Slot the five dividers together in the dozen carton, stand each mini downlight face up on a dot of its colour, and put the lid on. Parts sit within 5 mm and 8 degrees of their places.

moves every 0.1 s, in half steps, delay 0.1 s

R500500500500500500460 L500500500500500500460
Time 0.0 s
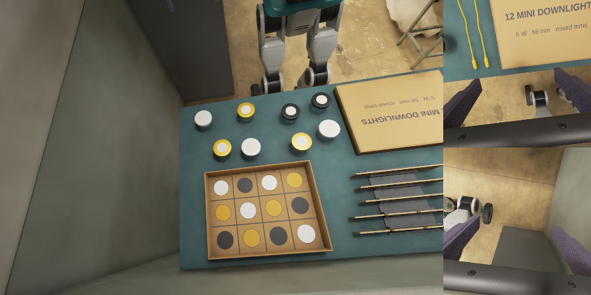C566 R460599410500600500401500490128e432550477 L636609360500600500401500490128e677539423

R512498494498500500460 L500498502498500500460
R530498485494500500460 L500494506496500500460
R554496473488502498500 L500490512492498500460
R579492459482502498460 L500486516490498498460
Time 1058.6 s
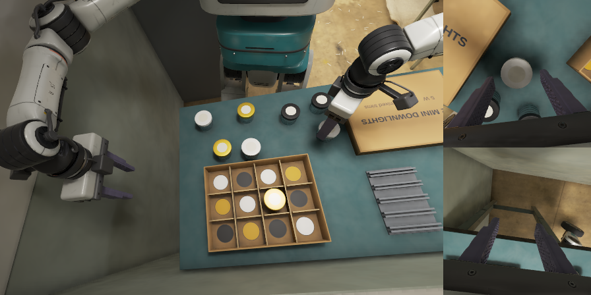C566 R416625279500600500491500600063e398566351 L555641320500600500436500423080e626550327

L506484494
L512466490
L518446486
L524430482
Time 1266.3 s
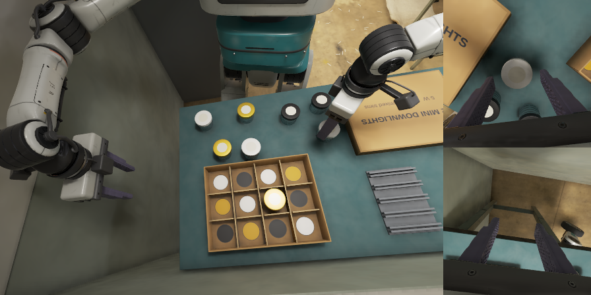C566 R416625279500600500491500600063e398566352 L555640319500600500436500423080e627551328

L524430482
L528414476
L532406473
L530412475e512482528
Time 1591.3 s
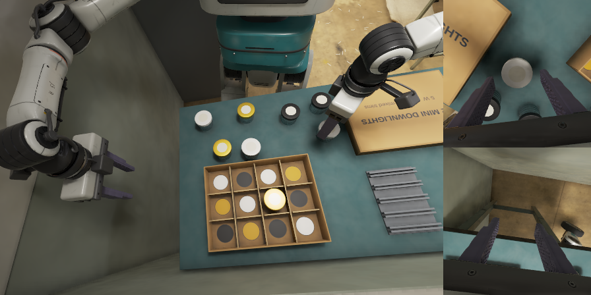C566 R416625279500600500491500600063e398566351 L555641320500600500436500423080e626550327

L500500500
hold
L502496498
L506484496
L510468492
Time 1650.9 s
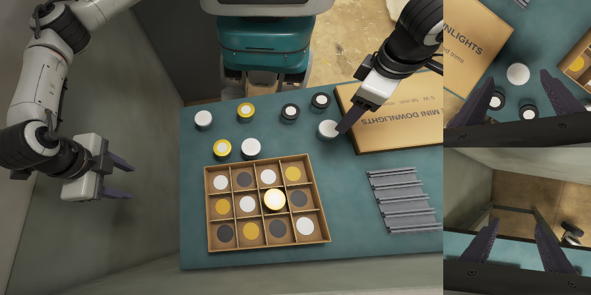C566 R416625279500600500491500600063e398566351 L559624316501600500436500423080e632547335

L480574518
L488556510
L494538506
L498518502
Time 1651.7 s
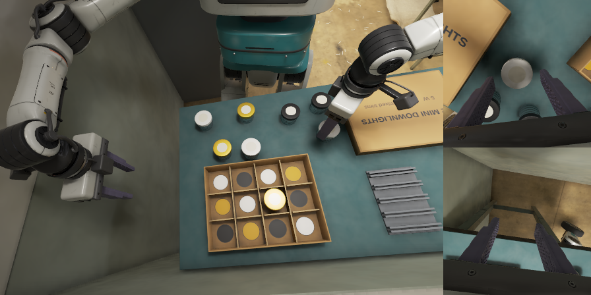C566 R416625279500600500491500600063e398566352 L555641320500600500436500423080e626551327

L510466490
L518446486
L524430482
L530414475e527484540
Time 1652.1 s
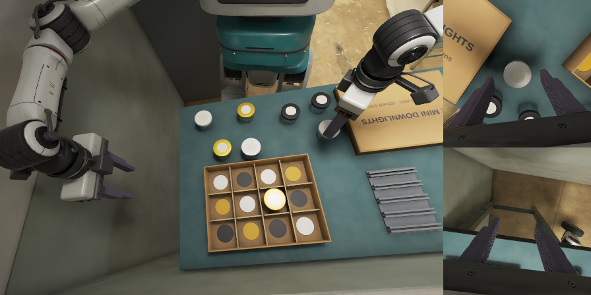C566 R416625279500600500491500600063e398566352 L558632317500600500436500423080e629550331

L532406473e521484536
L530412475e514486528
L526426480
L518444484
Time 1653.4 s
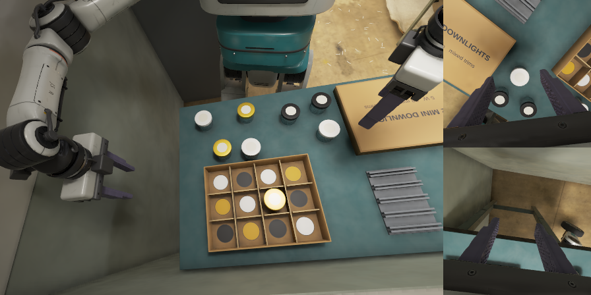C566 R416625279500600500491500600063e398566352 L565608311500600500436500423080e635546340

L470570525
L466584529e482504472
L464592529e475504464
L470586525e475510464
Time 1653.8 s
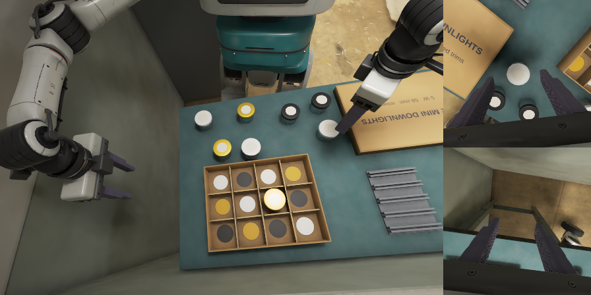C566 R416625279500600500491500600063e398566351 L559624316501600500436500423080e632547335

L480574518e481514470
L488556510500500502500e486514478
L494538506
L498520502
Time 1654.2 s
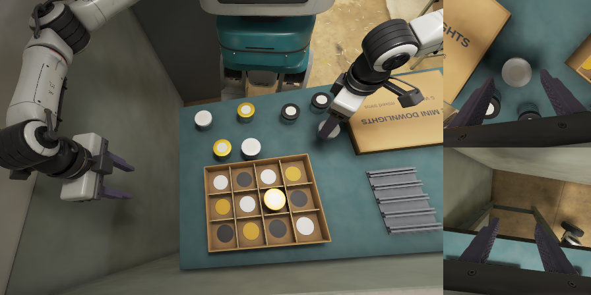C566 R416625279500600500491500600063e398566351 L555639320500600500436500423080e627549328

hold
hold
hold
hold
L506484496
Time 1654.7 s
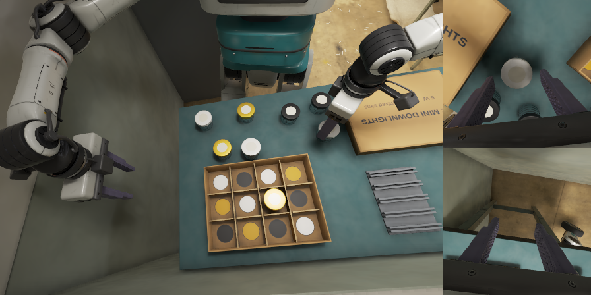C566 R416625279500600500491500600063e398566352 L555641320500600500436500423080e626551327

L512466490
L518448484
L524430480
L528414476
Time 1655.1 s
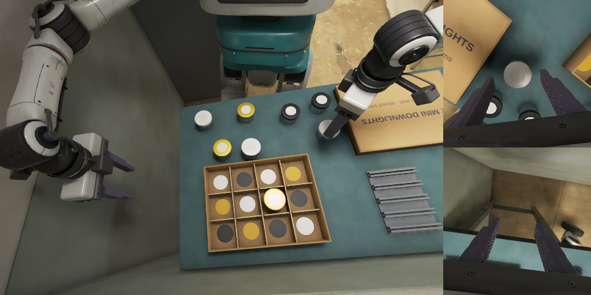C566 R416625279500600500491500600063e398566352 L558632317500600500436500423080e629550331

L530406473e521482536
L530412475
L526424480
L520446486
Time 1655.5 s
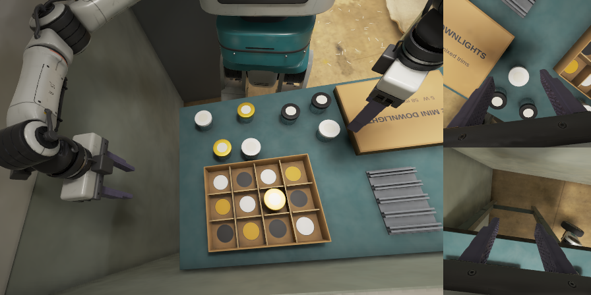C566 R416625279500600500491500600063e398566352 L564613312499600500436499423080e634547339

L512464490
L506482494
hold
hold
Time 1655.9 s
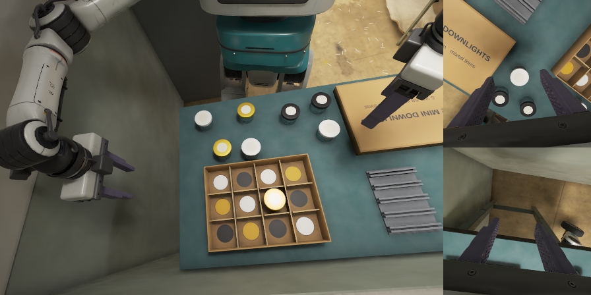C566 R416625279500600500491500600063e398566352 L566606310500600500436500423080e635546341

L494516506
L486534512
L478554518
L470570525e486500480
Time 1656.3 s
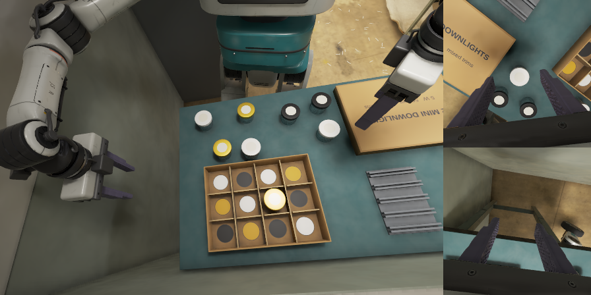C566 R416625279500600500491500600063e398566352 L564611312500600500436500423080e635547340

L464584529e479500470
L464590529e477506464
L472586524e475512464
L480574516e477514468
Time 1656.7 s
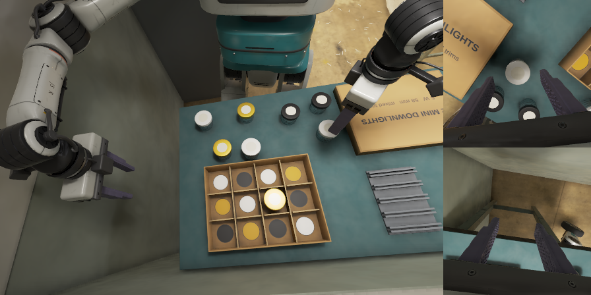C566 R416625279500600500491500600063e398566351 L557629318500600500436500423080e630547333

L488556510
L494540506
L498520502e498520494
Le502512500
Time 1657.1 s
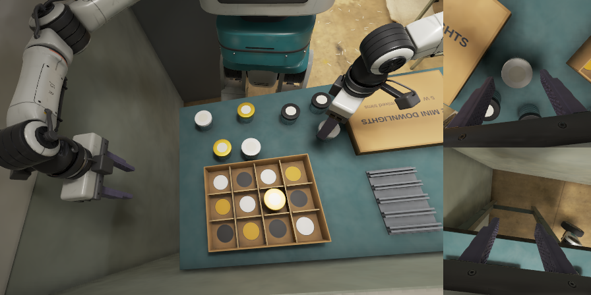C566 R416625279500600500491500600063e398566351 L555641320500600500436500423080e626550327

hold
hold
L504486496
L510468490
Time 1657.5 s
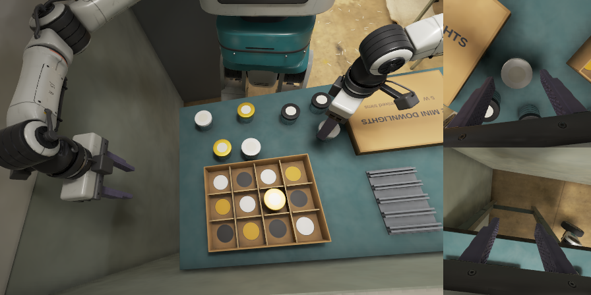C566 R416625279500600500491500600063e398566352 L555640320500600500436500423080e627551327

L518446484
L524428480
L530414475
L532406473
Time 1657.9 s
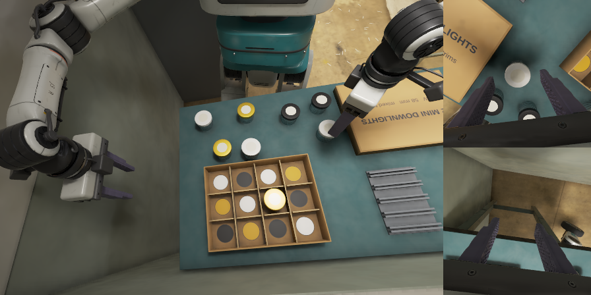C566 R416625279500600500491500600063e398566352 L559627316499600500436500423080e631550333

L530412477e510482526
L526426480e504480518
L520446484
L512464490
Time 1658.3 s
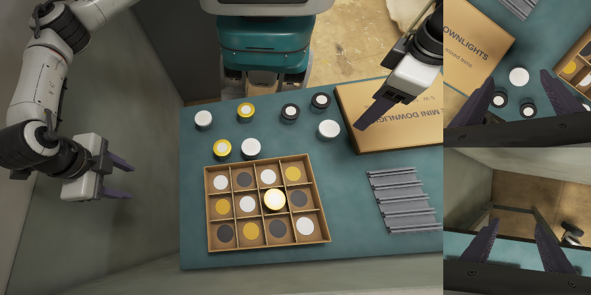C566 R416625279500600500491500600063e398566352 L565609311499600500436500423080e635547340

L506482496
L502494498
hold
hold
L494516504
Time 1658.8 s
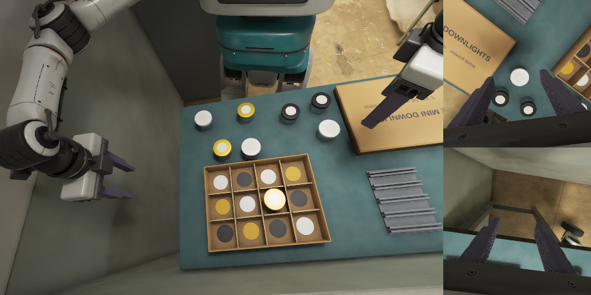C566 R416625279500600500491500600063e398566352 L566606310500600500436500423080e635546340

L486534510
L476554518
L470570525
L466584529
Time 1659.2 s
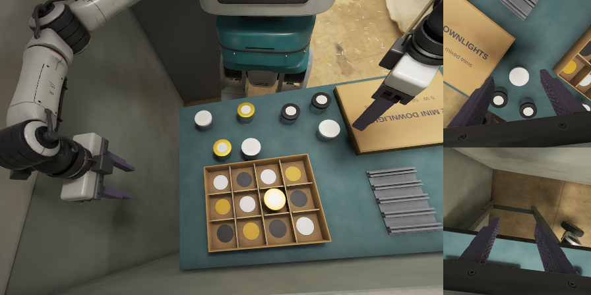C566 R416625279500600500491500600063e398566352 L564613312500600500436500423080e634547338

L464592529e473504464
L470586525
L478572518
L488556510
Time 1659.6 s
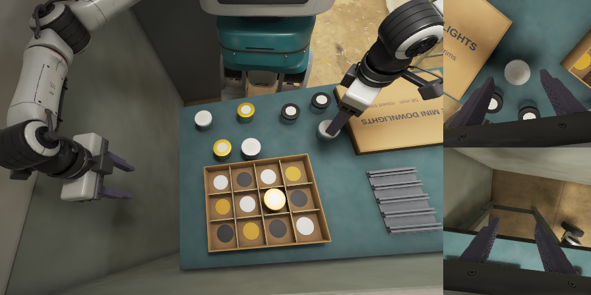C566 R416625279500600500491500600063e398566351 L557632318501600500436501423080e629549331

L494540506
L498520502
hold
hold
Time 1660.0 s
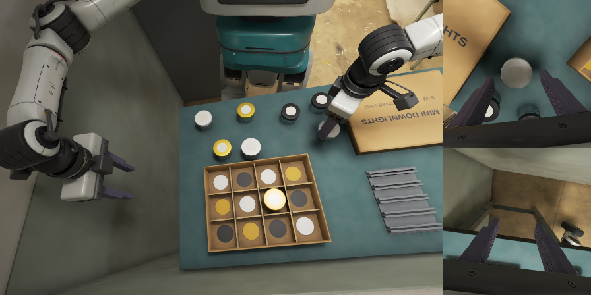C566 R416625279500600500491500600063e398566351 L555641320500600500436500423080e626552327

L504484496
L510466490
L518446484
L524430482e523482534
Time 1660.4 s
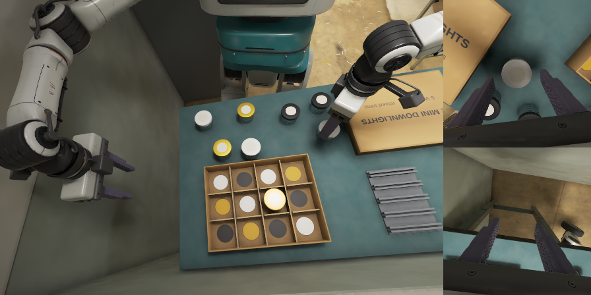C566 R416625279500600500491500600063e398566351 L556637319500600500436500423080e628551329

L530414475e523480538
L532406473
L530412475
L526426480
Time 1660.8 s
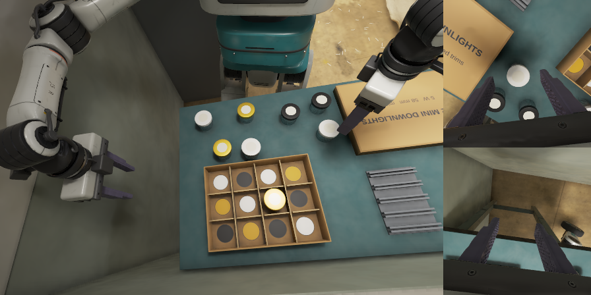C566 R416625279500600500491500600063e398566352 L562619314499600500436499423080e634548337

L520446486
L512464490
L506482494
L502494498
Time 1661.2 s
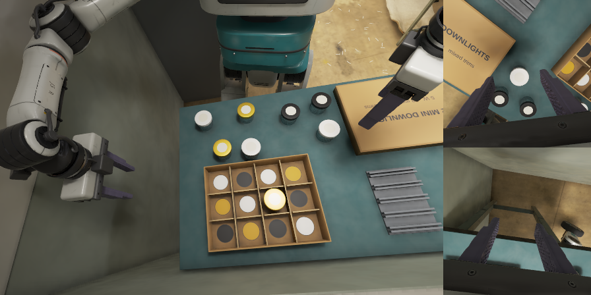C566 R416625279500600500491500600063e398566352 L566606311499600500436500423080e635547340

hold
hold
L494516504
L486534510
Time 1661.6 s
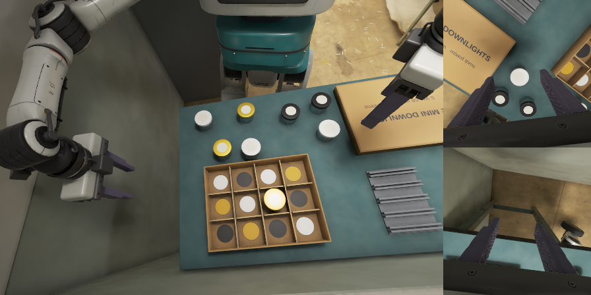C566 R416625279500600500491500600063e398566352 L566606310500600500436500423080e635547340

L476554518e490498486
L470570525
L466584529
L466592529
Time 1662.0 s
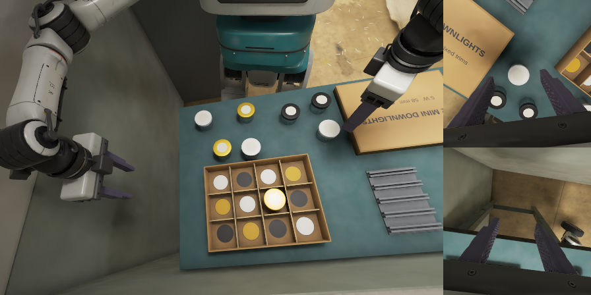C566 R416625279500600500491500600063e398566352 L561619315500600500436500423080e633547337

L470586525e473508464
L478574518
L488556510
L496538504
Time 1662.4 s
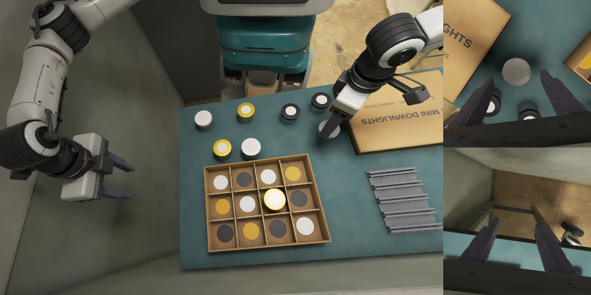C566 R416625279500600500491500600063e398566352 L555637319500600500436501423080e627549329

L498520502500500500500
hold
hold
hold
